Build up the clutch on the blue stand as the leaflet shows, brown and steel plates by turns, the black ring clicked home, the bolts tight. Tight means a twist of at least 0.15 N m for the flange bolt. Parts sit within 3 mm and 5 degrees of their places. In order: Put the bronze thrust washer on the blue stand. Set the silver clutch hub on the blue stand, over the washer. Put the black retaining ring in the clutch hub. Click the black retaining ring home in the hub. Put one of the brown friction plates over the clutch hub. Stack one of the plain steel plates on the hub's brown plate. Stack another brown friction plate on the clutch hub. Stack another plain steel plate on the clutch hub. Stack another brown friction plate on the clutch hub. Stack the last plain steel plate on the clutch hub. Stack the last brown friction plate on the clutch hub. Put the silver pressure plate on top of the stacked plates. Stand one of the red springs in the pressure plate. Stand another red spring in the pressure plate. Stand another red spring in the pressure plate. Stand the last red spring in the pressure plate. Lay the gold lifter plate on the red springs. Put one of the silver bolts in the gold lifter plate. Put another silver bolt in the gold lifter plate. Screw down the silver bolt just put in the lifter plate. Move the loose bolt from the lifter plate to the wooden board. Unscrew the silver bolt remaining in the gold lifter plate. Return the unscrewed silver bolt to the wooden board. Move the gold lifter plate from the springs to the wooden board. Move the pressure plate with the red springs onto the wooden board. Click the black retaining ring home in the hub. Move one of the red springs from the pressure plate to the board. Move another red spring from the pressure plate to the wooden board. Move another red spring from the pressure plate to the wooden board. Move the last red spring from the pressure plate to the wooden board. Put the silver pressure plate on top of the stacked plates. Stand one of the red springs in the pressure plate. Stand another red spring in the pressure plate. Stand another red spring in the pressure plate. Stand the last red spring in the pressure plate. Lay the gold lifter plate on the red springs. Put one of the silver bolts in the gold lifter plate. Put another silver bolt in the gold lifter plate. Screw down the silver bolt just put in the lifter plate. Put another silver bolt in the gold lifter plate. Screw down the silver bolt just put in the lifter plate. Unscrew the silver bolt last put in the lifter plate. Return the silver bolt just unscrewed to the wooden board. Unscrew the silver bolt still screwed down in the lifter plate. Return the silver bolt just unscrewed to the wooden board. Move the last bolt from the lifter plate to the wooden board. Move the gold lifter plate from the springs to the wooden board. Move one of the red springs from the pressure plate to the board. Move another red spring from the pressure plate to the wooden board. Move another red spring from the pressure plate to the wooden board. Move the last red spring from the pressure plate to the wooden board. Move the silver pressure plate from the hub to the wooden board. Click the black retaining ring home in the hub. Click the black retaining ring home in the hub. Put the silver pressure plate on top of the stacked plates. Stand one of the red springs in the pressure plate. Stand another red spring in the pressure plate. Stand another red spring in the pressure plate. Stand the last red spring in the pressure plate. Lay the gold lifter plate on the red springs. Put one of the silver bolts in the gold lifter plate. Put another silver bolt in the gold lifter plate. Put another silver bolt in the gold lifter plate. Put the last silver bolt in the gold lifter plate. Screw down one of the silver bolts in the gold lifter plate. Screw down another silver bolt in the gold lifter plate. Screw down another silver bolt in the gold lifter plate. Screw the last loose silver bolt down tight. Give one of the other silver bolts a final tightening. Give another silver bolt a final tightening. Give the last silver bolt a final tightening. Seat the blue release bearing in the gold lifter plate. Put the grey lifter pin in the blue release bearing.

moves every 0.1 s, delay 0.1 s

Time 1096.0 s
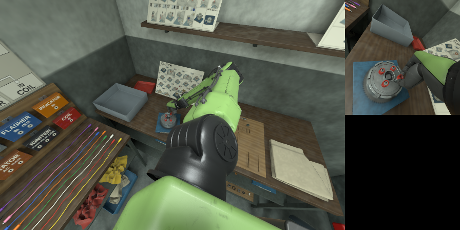C552 R501672387500600500432500573003t515533624i516558625m507544566r490541559e556566345 E434552

R500504500e499504501
R499505500e499505501
R499505500e499504501
R500505499e500505500
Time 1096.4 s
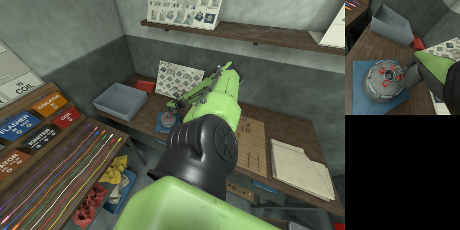C552 R501671387500600500432500573003t515533624i516558625m507544566r490541559e555565345 E434552

R500504499e500504500
R500504499e500504500
R500504500e499504500
R500504500e499504500
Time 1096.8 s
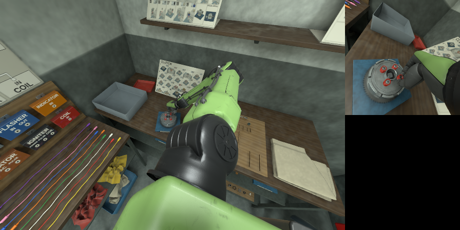C552 R501671387500600500432500573003t515533624i516558625m507544566r490541559e555565345 E434552

R500503500e499503500
R500503500e500503500
R500502500e500502500
R500502499e499502500
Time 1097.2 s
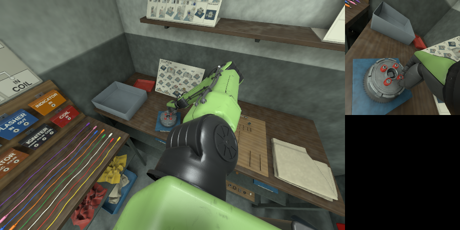C552 R501671387500600500432500573003t515533624i516558625m507544566r490541559e555565345 E434552

hold
hold
hold
Rt500502500i501496499
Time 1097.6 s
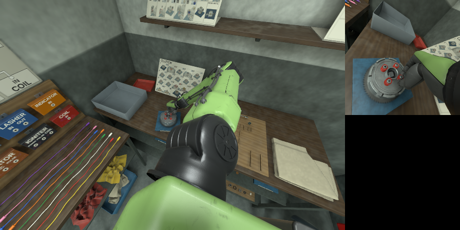C552 R501671387500600500432500573004t515533624i516559625m507544566r490541559e556565345 E434552

Rt500501500i500499500
Rt500499500i500501500
Rt500498500i499502500
Rt500496500i499503500
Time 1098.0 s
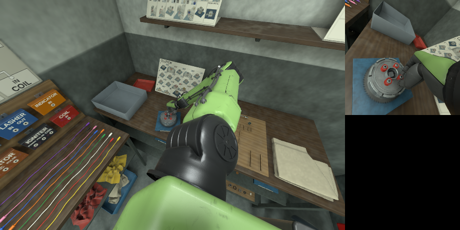C552 R501671387500600500432500573006t515532624i516561626m507544566r490541559e555565345 E434552

Rt500496500i499503500
Rt500498500
Ri500503500m500499503r500499503
Rm500499505r500499505
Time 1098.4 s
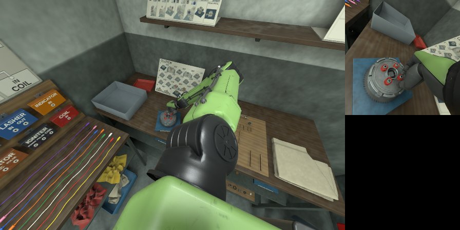C552 R501671387500600500432500573011t515528624i515564626m507544566r490541559e555565345 E434552

Rm500500505r500499506
Rt500499500m500500505
Rm500500502
Rm499500502r500500501
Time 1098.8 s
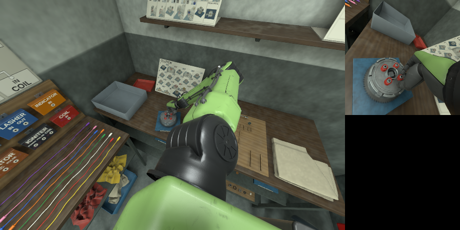C552 R501672387500600500432500573012t515528624i515567626m507543572r490540565e555565345 E434552

hold
hold
R500497501499501498500m500500501
R499495501499502496500
R498496499501506495500
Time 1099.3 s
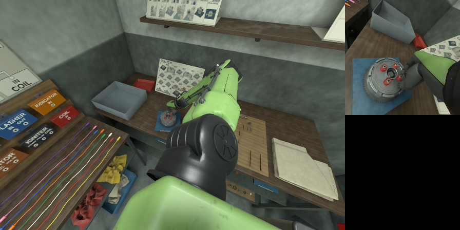C552 R501671387502600499433502574013t515527624i515567626m506543574r490540566e554564346 E434552

R498496498504510495500
R499495498507510496500
R500494499507509497500
R500495499506507498500
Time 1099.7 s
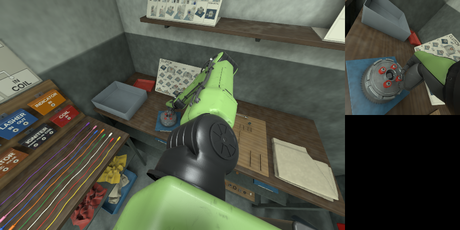C552 R501669387508600505443500582013t515527624i515567626m506543574r490540566e549559349 E434552

R499496499504504499500
R500497499503503499500
hold
hold
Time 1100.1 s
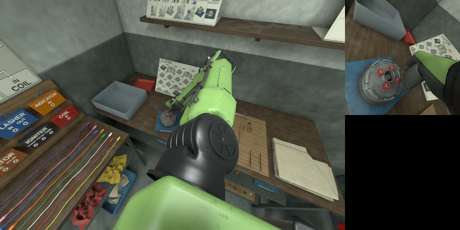C552 R501667387511599511449496586013t515527624i515567626m506543574r490540566e547558350 E434552

R500499500
hold
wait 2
Rt500496501i499506501
Rt500484502i499518501
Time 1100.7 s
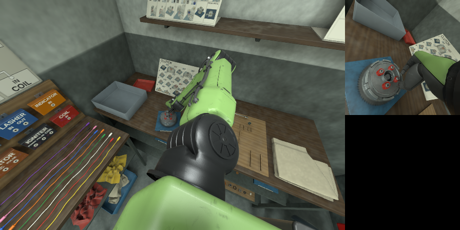C552 R501667387511599511449496586013t515527624i515567626m506543574r490540566e547558350 E434552

Rt500471501i500530500
Rt500467498i500531497
Rt500475497i501521496
hold
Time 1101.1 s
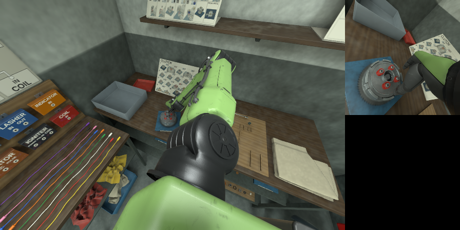C552 R501667387511599511449496586053t515501626i515596627m506543574r490540566e546558350 E434552

hold
hold
hold
R503497510503501499500t500509501i500496500
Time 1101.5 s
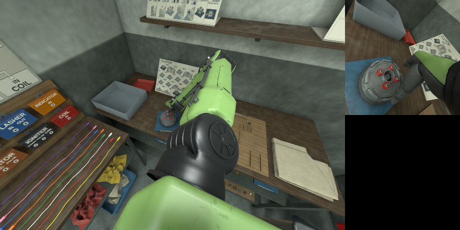C552 R501667387511599511449496586069t515488623i515601625m506543574r490540566e546558350 E434552

R507495522505501498500t501516501i500489500
R514497533t500516498
R523500537499500501500t500512493
R535507532496500502500t500512485i500493489
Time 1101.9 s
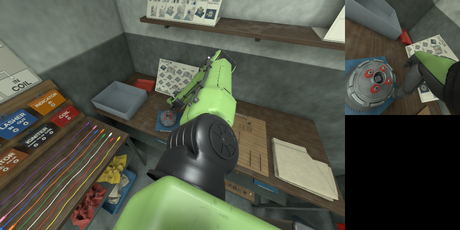C552 R504666396512598515449494586049t516502624i515590626m506543574r490540566e547558350 E434552

R545513522495499503500t501510487i501489484
R549514515495499503500t500505499i500495497m500500499r500500499
R551513510495499503500t500499500i500501497m500501500r500500501
R551511507496499503500t499500497i500498494
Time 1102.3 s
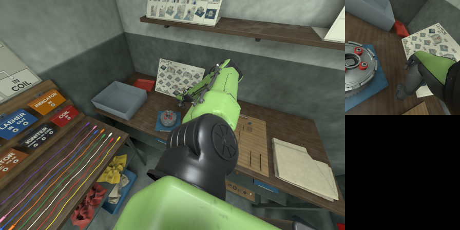C552 R522670406509599508449498586031t516515611i516580614m506543574r490540566e555565345 E434552

R552509505497499503500t500500495m500500501r500500501
R553506502497499503500
R553504498497499503500t501500498i500500498
R549501495498499503500
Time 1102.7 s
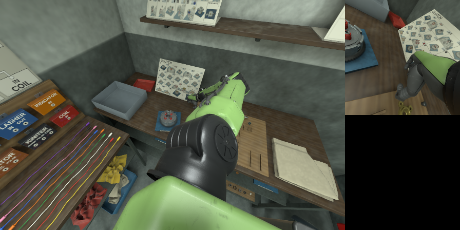C552 R545674408504600502447500585031t515515609i516578608m506544575r490540566e563573338 E434552

R543499494499499502500
R533499495500499501500t500500499
R523499495
R514499497
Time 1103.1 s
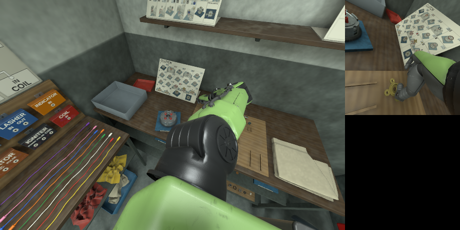C552 R563674406500600500446500584031t516515607i516578607m506543575r490540566e566580333 E434552

R509499498500500500500
R504499499
hold
hold
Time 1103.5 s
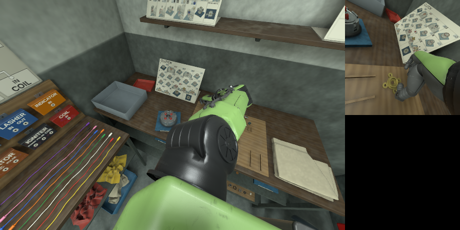C552 R568674405500600500445500584031t516515607i516578607m506543575r490540566e567581332 E434552

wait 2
R500502499
R500509499e500509500
R500517500e500518500
R500523501e500523500
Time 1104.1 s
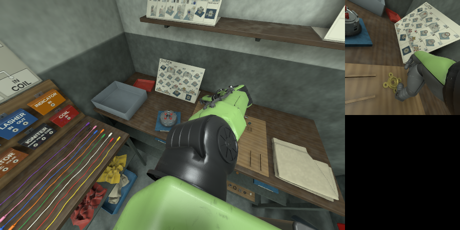C552 R568674405500600500445500584031t516515607i516578607m506543575r490540566e567581332 E434552

R500523501e500523500
R500519500e500521500
R500512500e500513500
hold
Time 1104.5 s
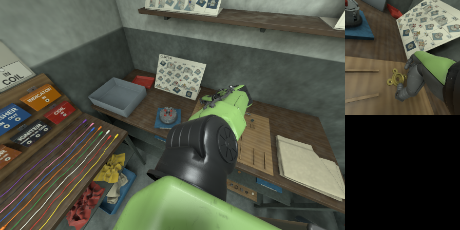C552 R568674405500600500445500584031t516515607i516578607m506543575r490540566e567581332 E434552

hold
hold
hold
hold
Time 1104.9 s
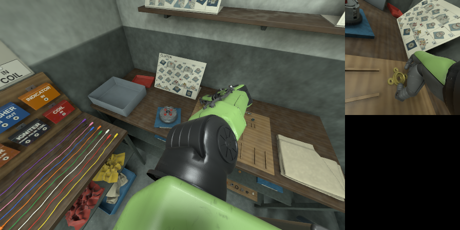C552 R568674405500600500445500584031t516515607i516578607m506543575r490540566e567581332 E434552

hold
hold
hold
R500499500
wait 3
R500502500
R500508500e500509500
R500514500e500514500
R500514500e500515500
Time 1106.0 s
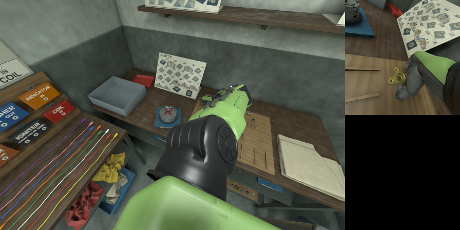C552 R568674405500600500445500584031t516515607i516578607m506543575r490540566e567581332 E434552

R500508500e500509500
hold
hold
hold
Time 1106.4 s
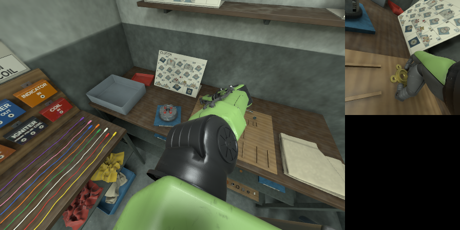C552 R568674405500600500445500584031t516515607i516578607m506543575r490540566e567581332 E434552

hold
Rt500502499i500498500
Rt500505499i500495500
hold
Rt501505500i501495500
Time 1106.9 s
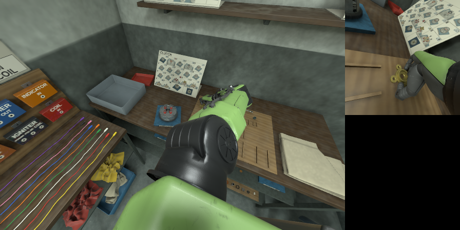C552 R568674405500600500445500584026t516518606i516575608m506543575r490540566e567581332 E434552

Ri501495500
Rt500499500i500499500
Rt500501499i500498499m500500499r500500499
Rt499503499i500497499m500500497r500500497
Rt500503499
Rt500504499i501496499m500500497r500500497
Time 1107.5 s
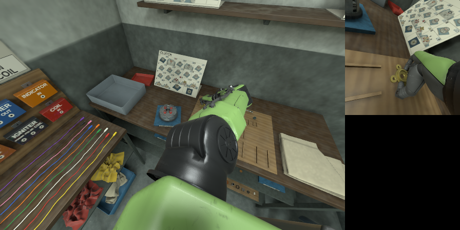C552 R568674405500600500445500584023t516520606i517573607m506544573r490540564e567581332 E434552

Rt500504499i501495499m500500497r500500497
Rm500500497r500500497
Rm500500497r500500497
hold
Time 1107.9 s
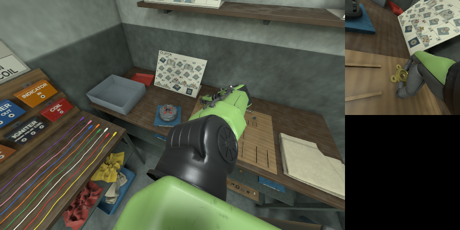C552 R568674405500600500446500584023t516520607i517573607m506544569r490540561e567581332 E434552

R500498499m500500497r500501497
R500493499e500493500
R500490500m500500497r500501498e500490500
R499491500e500492500
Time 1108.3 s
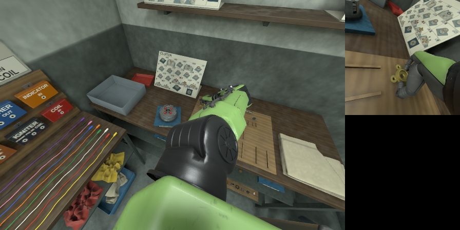C552 R568674405500600500445500584023t516520607i517573608m506544566r490541558e567582332 E434552

Rm500501498r500501499
hold
hold
Rm500501499r499501499
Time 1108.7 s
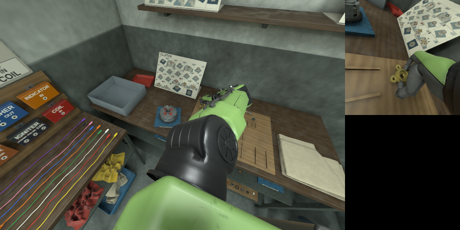C552 R568674405500600500445500584024t516520607i517573608m506545564r490542557e567581332 E434552

hold
hold
R500497499
R500491500e500491500
R500484500e500485500
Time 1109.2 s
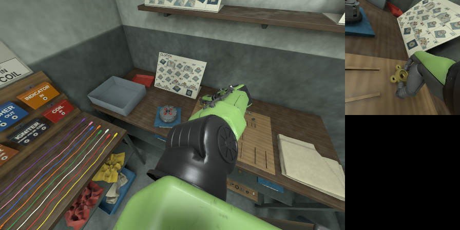C552 R568674405500600500445500584024t516520607i517573608m506545563r489543556e567581332 E434552

R500481499e500482500
R500484498e500485499
R499492499
hold
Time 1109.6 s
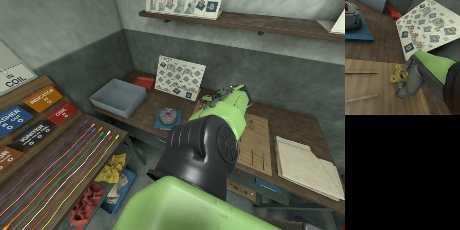C552 R568674405500600500445500584024t516520607i517573608m506545563r489543556e567581332 E434552

hold
hold
hold
R490497499500496501500
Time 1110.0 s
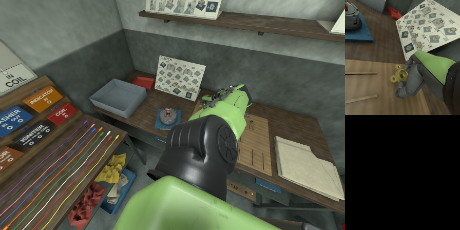C552 R568674405500600500445500584024t516520607i517573608m506545563r489543556e567581332 E434552

R479496499499492501500
R467494500499488500500
R460493499499485500500
R455491498499484501500
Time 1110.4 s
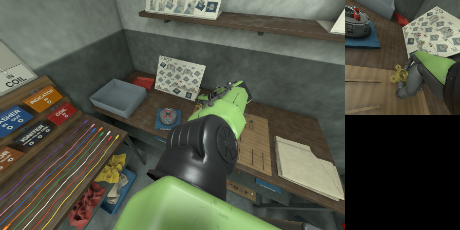C552 R557672405500600499434501576024t516520607i517573608m506545563r489543556e566578334 E434552

R453490496499483502500
R452489495499483502500
R452488494499483501500
R452487492499483501500
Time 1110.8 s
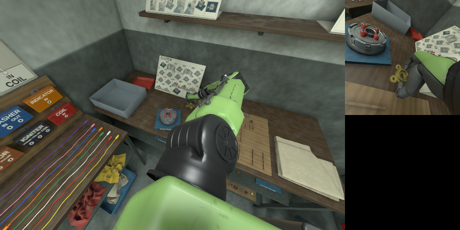C552 R537668403498600497418500557024t516520607i517573608m506545563r489543556e562572340 E434552

R452487490499483501500
R453486488499484502500
R454485487499484502500
R455487483499484501500
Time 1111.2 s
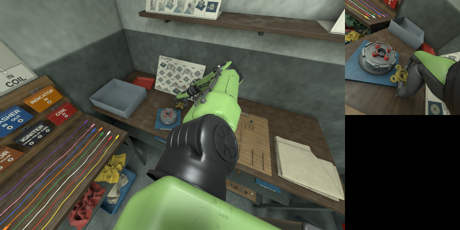C552 R516663399497600496406499535024t516520607i517573608m506545563r489543556e555565345 E434552

R457490479499485501500
R465497475501486501500
R474503474502488500500
R484507477503492500500
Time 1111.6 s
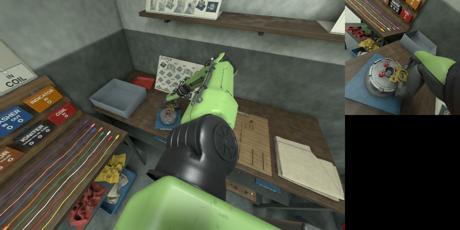C552 R500660390498600496401498513024t516520607i517573608m506545563r489543556e549559349 E434552

R491507483503495500500
R496505489
R498503493501499500500
R500502496
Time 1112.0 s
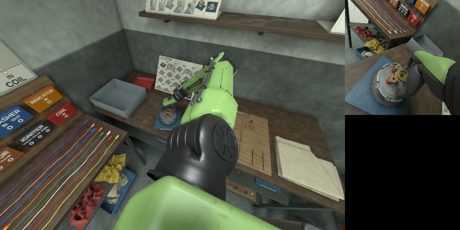C552 R496663383498600498400499506024t516520607i517573608m506545563r489543556e548559349 E434552

hold
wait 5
R499499500
R499499500501499500500
hold
